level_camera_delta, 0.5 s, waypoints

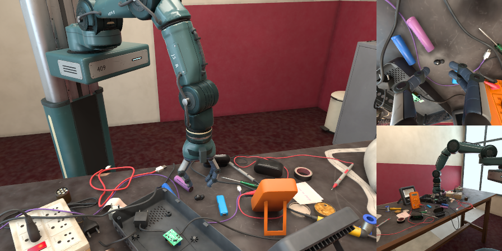R 18 423 537, 0 100 0, 98 0 20, 34, tips 0 -24 122, 10 24 124, -10 24 123. Camera 477, -1 44 90, 100 2 0

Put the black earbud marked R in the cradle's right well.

R499539496500494500500t500500500i500500500m500500500
